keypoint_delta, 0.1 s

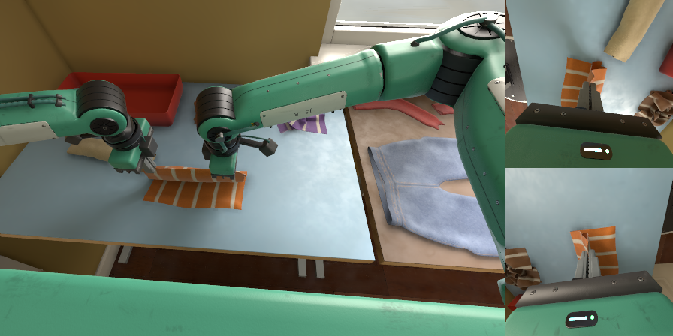R -53 485 339, 2 99 15, -7 15 -99, 2. L -249 483 350, 1 99 14, 7 -14 99, 2. Base. Head 4 54. Camera 573, 0 81 58, 100 0 0

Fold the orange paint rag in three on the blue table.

R499517477501495521500500513 L499517477501495520501500512 B500500500
